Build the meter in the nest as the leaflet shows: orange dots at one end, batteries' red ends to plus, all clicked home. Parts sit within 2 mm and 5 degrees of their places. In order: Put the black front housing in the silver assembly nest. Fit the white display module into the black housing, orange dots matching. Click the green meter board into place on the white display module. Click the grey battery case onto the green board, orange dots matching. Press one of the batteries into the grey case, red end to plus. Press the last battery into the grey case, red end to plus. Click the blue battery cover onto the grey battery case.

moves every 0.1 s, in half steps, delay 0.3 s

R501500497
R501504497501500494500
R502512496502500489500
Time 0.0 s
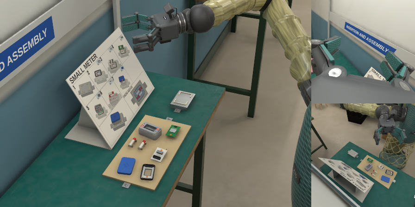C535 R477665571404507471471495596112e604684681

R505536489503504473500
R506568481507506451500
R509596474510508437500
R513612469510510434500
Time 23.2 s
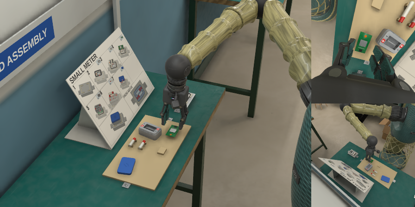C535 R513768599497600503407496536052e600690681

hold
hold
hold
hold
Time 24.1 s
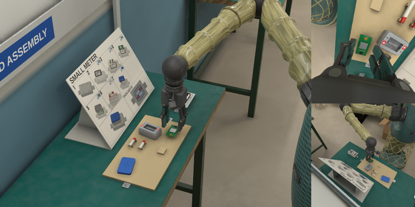C535 R513770598500600500408500538042e598689680

R500508500
hold
hold
R501498497500500500483
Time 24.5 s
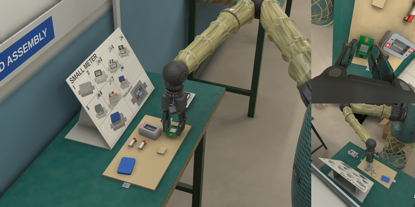C535 R514775598500600500408500539042e597690680

hold
hold
hold
hold
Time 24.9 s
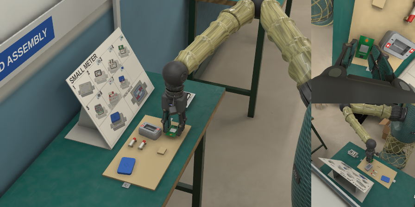C535 R514775598500600500408500539035e597689680

hold
R500492500
R501480502501500502500
R502460506506500508500
R503444518511500516500
R506452537517500525500
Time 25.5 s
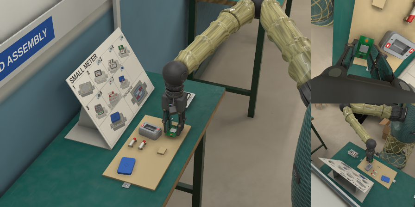C535 R514774598500600500408500539035e598690680

R512470555522500531500
R515484567521500530500
R515492575515500521500e589632509
R517498581509500513500e588612497
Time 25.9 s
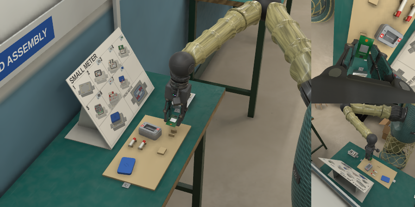C535 R514764603488599507409486539035e606696683

R521500593506500505500e591604491
R524500605e588600483
R525504607495500489500
R526508604486500473500
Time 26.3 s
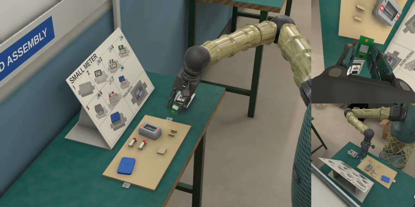C535 R518762622471594517413467536035e630730684

R520516586479500463500
R516528562478500462500
R509526535485500471500
R505518514493502486500
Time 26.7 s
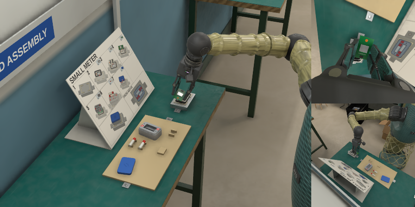C535 R523763642480597512410477537035e640740681

R501508502
hold
hold
hold
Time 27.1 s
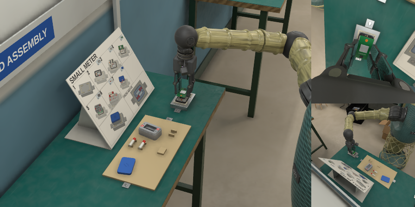C535 R526768651500600499408500539035e638737682

hold
R501502497
R502506499500498500500
R500508500
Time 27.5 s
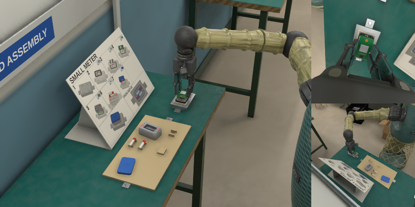C535 R526768651500600500408500539035e638737682

R500508500
R500508500
R502506499
R501504497
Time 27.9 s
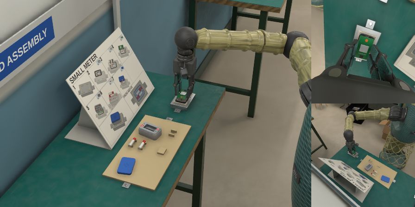C535 R526769651500600500408500538035e638737682

hold
R501502497
hold
hold
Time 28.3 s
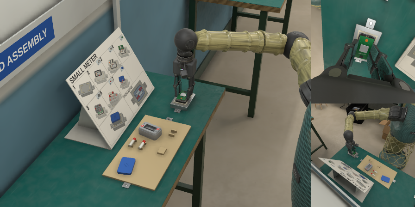C535 R526771651500600500408500539035e638737682

R500508500
R500514500
R500522500
R500532500
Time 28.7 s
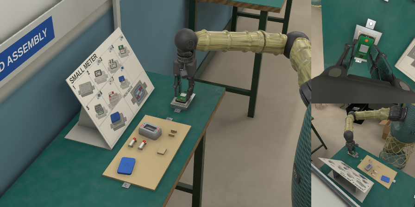C535 R526771651500600500408500539035e639737682

R500536500
R500538500
hold
hold
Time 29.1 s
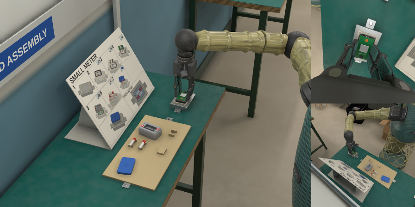C535 R526771651499600500408499539035e639738682

R500530500
R500522500
R500516500
R500510500
hold
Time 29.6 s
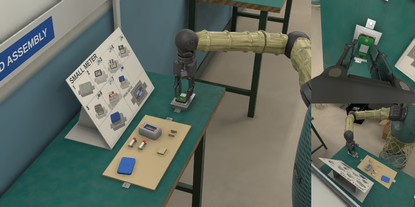C535 R526771651499600500408499538035e639738682

hold
R500504500
R500502500
R500500500
R499500498500500500513
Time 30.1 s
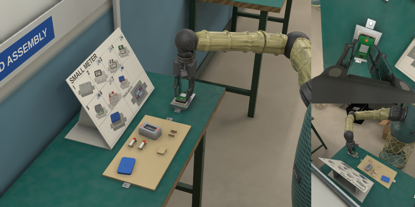C535 R526771651499600500408499538035e639738682

hold
hold
R502498499
hold
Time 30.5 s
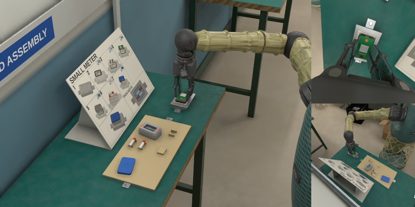C535 R526771651500600500408500538049e639737682

hold
hold
R499490498
R499480498
R497468492503494505500
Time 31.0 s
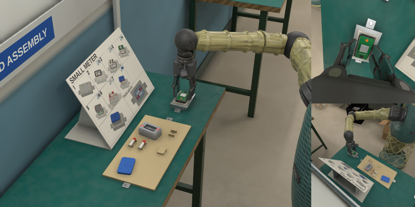C535 R526771651500600500408500538048e639738682

R490462482509486513500
R473470461520468525500
R458486439527452532503
R450496420531442527500
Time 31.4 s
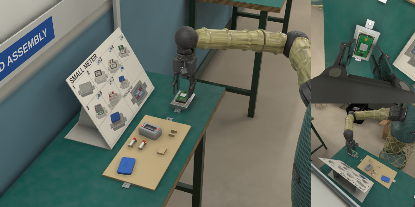C535 R525766650497600502407496535048e638737682

R445498409531440520506
R443498408526440506500
R444500412521442495504
R447500417515444490500
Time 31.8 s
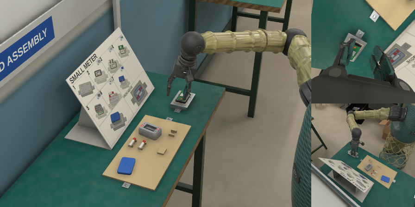C535 R516763636474595516403474497054e631729684

R451500422511448485500
R454500423505450479504e394374476
R454500423498448470500e387376464
R457500428492450464500
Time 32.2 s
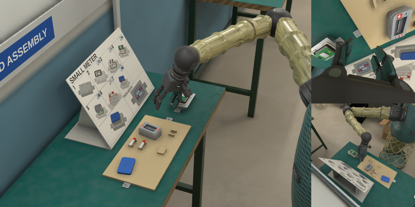C535 R505763620470594518412479458060e615710685

R465508439487454463500
R474512455484462467500
R486512476488478479500
R494510492
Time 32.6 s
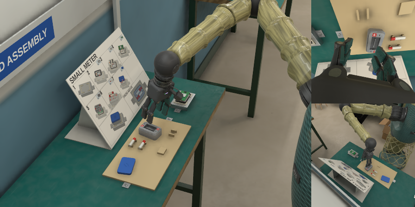C535 R494764601488599508434498425064e586681675

hold
hold
R501500497
hold
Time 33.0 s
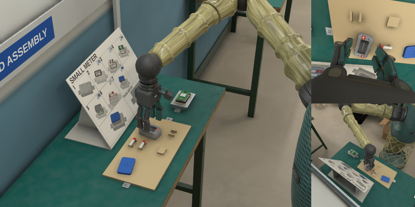C535 R491767597500600500445500416064e580679672

hold
hold
hold
R501500502
